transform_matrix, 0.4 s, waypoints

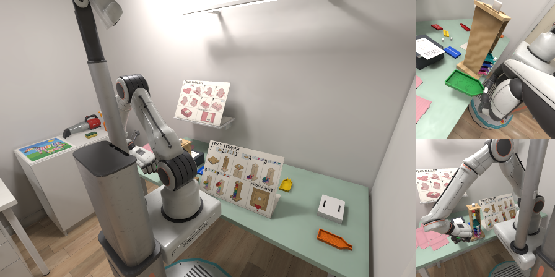R 189 417 900, 19 4 -98, 26 -97 1, 3, tips 24 49 154, 26 83 156, 9 64 89, -14 60 80, -31 59 72. Base. Camera -308 -504 1561, 66 62 -42, 66 -75 -5
matrix: 0.946 0.259 0.195 0.189 0.256 -0.966 0.043 0.417 0.199 0.009 -0.980 0.900; gripper: 0.003; thumb: 0.024 0.049 0.154; index: 0.026 0.083 0.156; middle: 0.009 0.064 0.089; ring: -0.014 0.060 0.080; little: -0.031 0.059 0.072
base: 0.000 0.000 0.000

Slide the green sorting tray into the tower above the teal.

matrix: 0.964 0.146 0.220 0.115 0.145 -0.989 0.021 0.329 0.221 0.012 -0.975 0.964; gripper: 0.000; thumb: 0.026 0.063 0.147; index: 0.028 0.070 0.150; middle: 0.009 0.063 0.090; ring: -0.014 0.061 0.079; little: -0.030 0.059 0.072
